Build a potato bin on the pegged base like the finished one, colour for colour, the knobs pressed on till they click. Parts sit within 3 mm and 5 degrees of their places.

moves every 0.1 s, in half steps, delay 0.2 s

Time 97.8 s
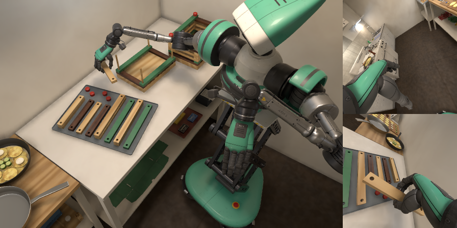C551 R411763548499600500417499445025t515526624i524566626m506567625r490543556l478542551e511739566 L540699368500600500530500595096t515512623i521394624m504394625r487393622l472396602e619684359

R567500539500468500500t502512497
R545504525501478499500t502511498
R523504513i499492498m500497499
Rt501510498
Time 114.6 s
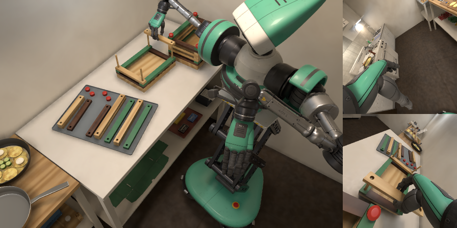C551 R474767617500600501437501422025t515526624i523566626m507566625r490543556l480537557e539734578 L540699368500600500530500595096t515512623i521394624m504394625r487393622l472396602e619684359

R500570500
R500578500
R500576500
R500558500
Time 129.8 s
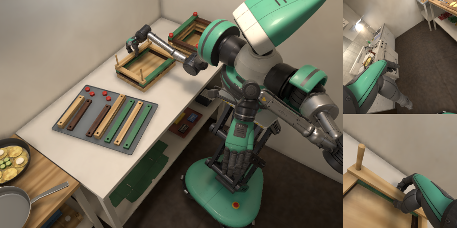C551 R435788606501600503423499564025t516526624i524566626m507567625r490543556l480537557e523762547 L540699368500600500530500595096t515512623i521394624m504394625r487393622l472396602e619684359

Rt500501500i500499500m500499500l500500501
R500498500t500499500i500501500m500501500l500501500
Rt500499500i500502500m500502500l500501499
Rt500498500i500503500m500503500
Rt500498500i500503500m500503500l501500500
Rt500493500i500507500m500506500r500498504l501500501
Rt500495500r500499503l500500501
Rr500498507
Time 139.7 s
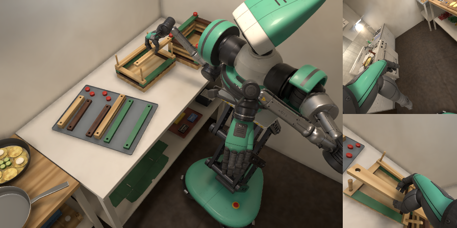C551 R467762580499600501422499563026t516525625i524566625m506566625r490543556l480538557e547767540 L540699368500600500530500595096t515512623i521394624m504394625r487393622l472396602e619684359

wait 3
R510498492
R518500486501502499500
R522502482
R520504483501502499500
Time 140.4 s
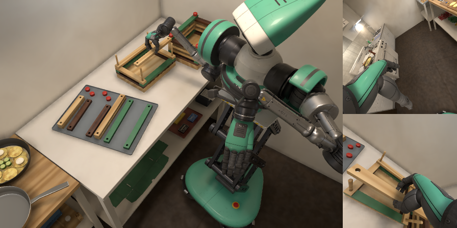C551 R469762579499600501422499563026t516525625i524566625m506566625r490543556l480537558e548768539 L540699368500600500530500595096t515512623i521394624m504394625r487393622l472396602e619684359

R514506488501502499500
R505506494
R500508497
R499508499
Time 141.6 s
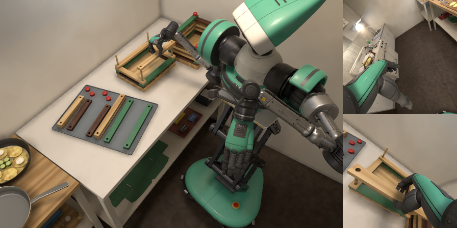C551 R472765576500600502423499564025t516526624i524566626m507567625r490543556l480537558e553769535 L540699368500600500530500595096t515512623i521394624m504394625r487393622l472396602e619684359

hold
R500500500
hold
hold
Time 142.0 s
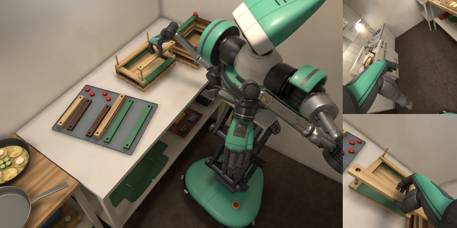C551 R472766576500600502423499564025t516526624i524566626m506567625r490543556l480537558e553769535 L540699368500600500530500595096t515512623i521394624m504394625r487393622l472396602e619684359

hold
R500512500
R500528500e521500492
R500548500e542492498
R503560500e557484508
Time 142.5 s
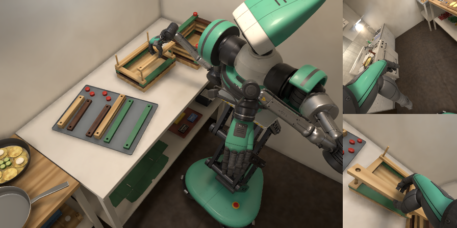C551 R472769576500600502423499564025t516526624i524566626m507567625r490543556l480537558e555769534 L540699368500600500530500595096t515512623i521394624m504394625r487393622l472396602e619684359

R503566500e560476517
R501564501e553474521
R501550501e541476523
R501534499e528480523
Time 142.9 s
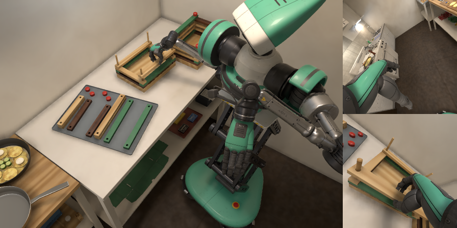C551 R472782576500600502423499564025t516526624i524566626m507567625r490543556l480537558e567764537 L540699368500600500530500595096t515512623i521394624m504394625r487393622l472396602e619684359

R501516499e515488513
R500504500
R500502500
hold
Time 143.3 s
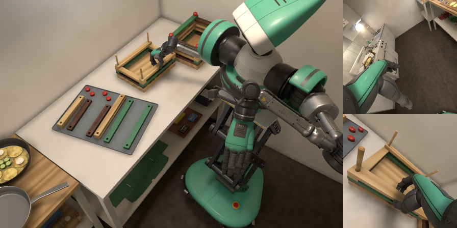C551 R472787576500600502423498564025t516526624i524566625m507567625r490543556l480537558e571761540 L540699368500600500530500595096t515512623i521394624m504394625r487393622l472396602e619684359

Rt501510498i499494499m500497499l500499501
Rt500503500i500498500m500499500e503494508
R500500500t500499500i500501500m500501500l500501500
Rt500499500i500501500m500501500l500501499e503494511
Rt500498500i500502500m500502500
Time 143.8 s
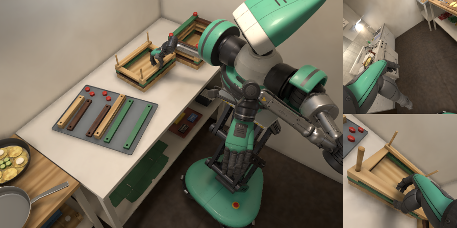C551 R472787576500600502423498564027t516525625i524566626m507567625r490543556l480536558e571761541 L540699368500600500530500595096t515512623i521394624m504394625r487393622l472396602e619684359

Rt500498500i500502500m500503500l501500500
Rt500494500i500507500m500506500r500499502
Rt500496500l500501501
Rr500498506
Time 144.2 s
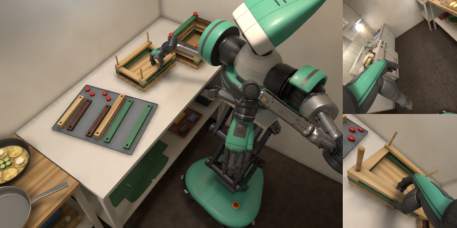C551 R472787576500600502423499564033t515522625i524570626m507571625r490543556l480537558e571760542 L540699368500600500530500595096t515512623i521394624m504394625r487393622l472396602e619684359

Ri499501500r500499504
R499488499l500501501e499492513
R494472497r500500502e499482534
R473464489500498500500e477484544
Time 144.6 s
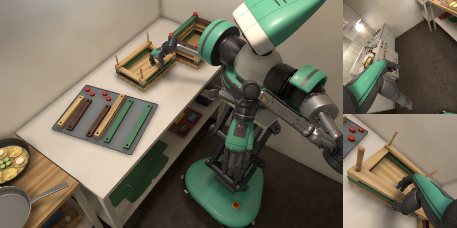C551 R472786576500600502423499564040t515519625i524574626m507574625r490541561l479538559e571760543 L540699368500600500530500595096t515512623i521394624m504394625r487393622l472396602e619684359

R441466476500492500500r500500502l500501500e443500543
R412470466500490500500r500500502l500501500e413510537
R396478460500490500500r500500502e395510532
R390480455499488501500r500500502e391504525
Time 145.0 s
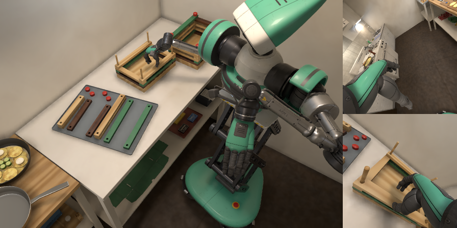C551 R461779572500600502420499560040t515519625i524574626m507574625r490541563l479539559e561759552 L540699368500600500530500595096t515512623i521394624m504394625r487393622l472396602e619684359

R390484455499488501500r500500502e392498518
R397486459499488501500e399492511
R406490464499490501500r500499501e410488505
R425494470499492501500
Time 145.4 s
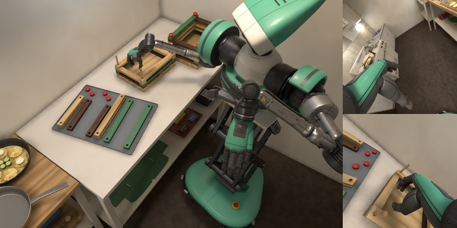C551 R437776562500600501415500553040t515519625i524574626m507574625r490541565l479539559e537759556 L540699368500600500530500595096t515512623i521394624m504394625r487393622l472396602e619684359

R448496477500494503500
R471498487
hold
hold
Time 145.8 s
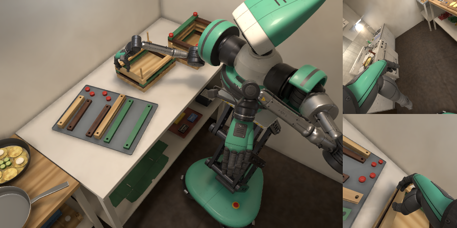C551 R426775557500600501413499549040t515519625i524574626m507574625r490540566l479539559e527757556 L540699368500600500530500595096t515512623i521394624m504394625r487393622l472396602e619684359

hold
hold
B501500500
B505501500
B512503499
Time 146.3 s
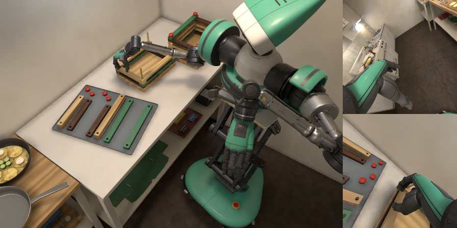C551 R425775557499600501413499549040t515519625i524574626m507574625r490540566l479539559e526757556 L540699368500600500530500595096t515512623i521394624m504394625r487393622l472396602e619684359

B521506498
B528508497
B534509497
B538510496
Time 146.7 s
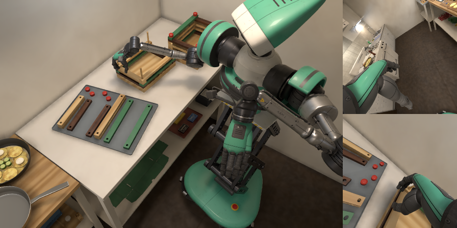C551 R422775553499600500413499550040t515519625i524574626m507574625r490540566l479539559e522757549 L537699364500600499531501595096t515512623i521394624m504394625r487393622l472396602e614684352

B540511496
B541511496
B539511496
B536510496
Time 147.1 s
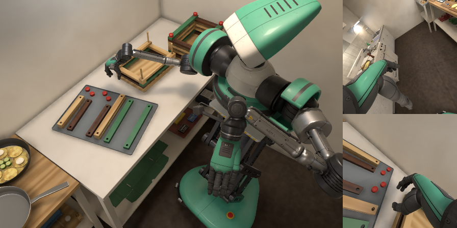C551 R413775539499600501414499551040t515519625i524574626m507574625r490540566l479539559e513757535 L525699349500600500532500595096t515512623i521394624m504394625r487393622l472396602e603684337

B531508497
B525507498
R502500504 B518505498
B510503499
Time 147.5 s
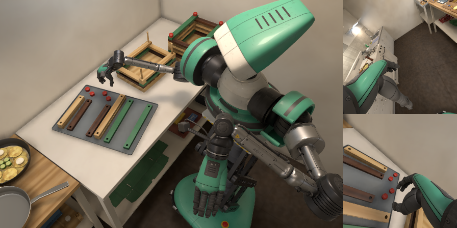C551 R406775527499600501414499552040t515519625i524574626m507574625r490540566l479539559e506757523 L515700336500600500533500594096t515512623i521394624m504394625r487393622l472396602e594684325

hold
hold
hold
hold
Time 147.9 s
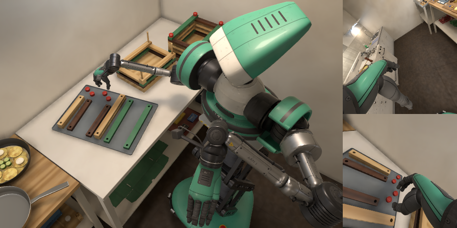C551 R404775525499600501415499552040t515519625i524574626m507574625r490540566l479539559e505757521 L513699333500600500533500594096t515512623i521394624m504394625r487393622l472396602e592684322

hold
hold
hold
hold
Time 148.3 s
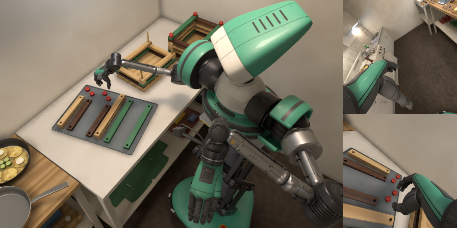C551 R404775525499600501415499552040t515519625i524574626m507574625r490540566l479539559e505757521 L513699334500600500533500594096t515512623i521394624m504394625r487393622l472396602e592684322

hold
R487504494500498500500
R471510485
R448516474500496500500
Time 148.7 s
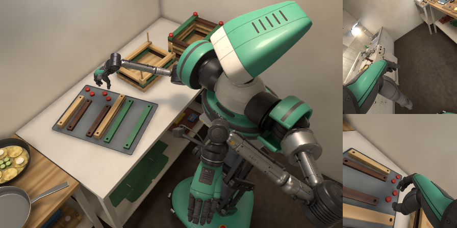C551 R404775525499600501414499552040t515519625i524574626m507574625r490540566l479539559e504757521 L514699334500600500533500594096t515512623i521394624m504394625r487393622l472396602e592684322

R432522465500494500500
R419526459500492500500
R410528454500490500500
R406530452500490503500
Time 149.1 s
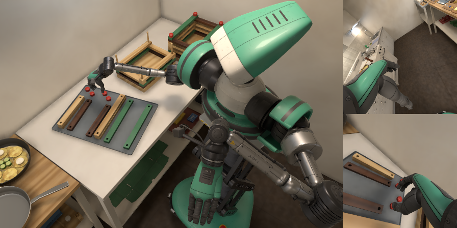C551 R392780519500600500413500549040t515519625i524574626m507574625r490540566l479539559e492754518 L513699334500600500533500594096t515512623i521394624m504394625r487393622l472396602e592684322

R406530452500492503500
R406530452499492501500
R406530452499490501500
R414528458500492503500
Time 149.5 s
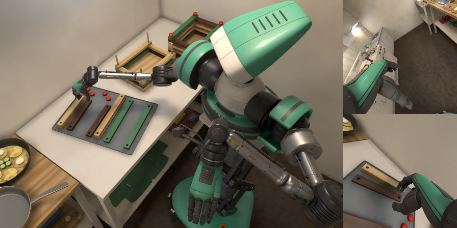C551 R374786510500600500410500543040t515519625i524574626m507574625r490540566l479539559e480750512 L513699334500600500533500594096t515512623i521394624m504394625r487393622l472396602e592684322

R426522463500494503500
R448516472500494503500
R466510480
R482504490
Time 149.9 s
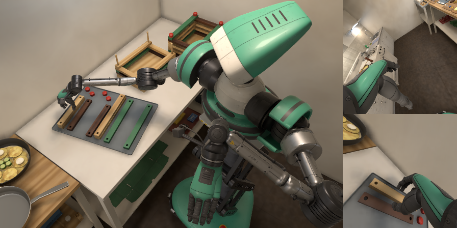C551 R355793500500600499407501538040t515519625i524574626m507574625r490540566l479539559e461740496 L513699334500600500533500594096t515512623i521394624m504394625r487393622l472396602e592684322

hold
hold
hold
hold
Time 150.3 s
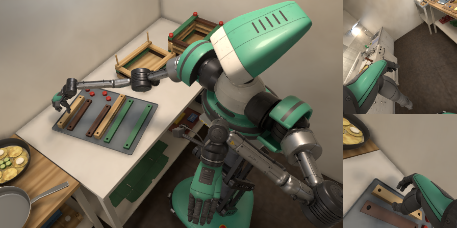C551 R351794498499600500407500536040t515519625i524574626m507574625r490540566l479539559e459738494 L513699334500600500533500594096t515512623i521394624m504394625r487393622l472396602e592684322

R509506519500498500500
R516512539
R518522546
R516530539
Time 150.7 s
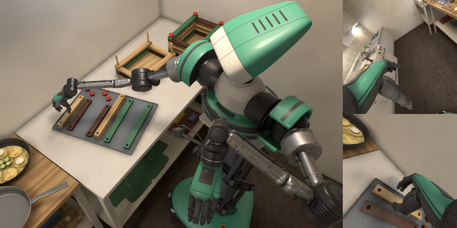C551 R353795501499600500407499536040t515519625i524574626m507574625r490540566l479539559e461739497 L513699333500600500533500594096t515512623i521394624m504394625r487393622l472396602e592684322

R511538524
R505538507
R501526499
hold
